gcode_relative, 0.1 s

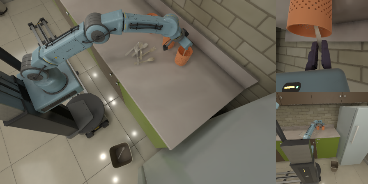R 813 -338 1029, 60 -29 -74, 22 95 -20, 9. Camera 273 -630 1619, 22 32 -92, 82 -58 -1

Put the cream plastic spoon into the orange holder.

G91 G1 X0.0 Y0.0 Z0.0 A0.0 B0.0 C0.0 S0.1
